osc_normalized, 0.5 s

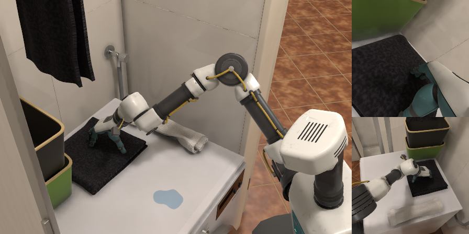R 611 -478 43, 0 1 -100, 87 -50 -1, 96, tips 15 -12 123, 21 106 124, 4 106 125, -13 107 122, -28 104 102. Camera 585 530 1029, -16 -74 -65, -98 19 1

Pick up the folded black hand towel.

[-0.001, 0.003, -0.078, 0.000, 0.000, 0.000, -1.00, 0.000, 0.000, 0.000, 0.000, 0.000, 0.000, 0.000, 0.000, 0.000, 0.000, 0.000, 0.000, 0.000, 0.000, 0.000]
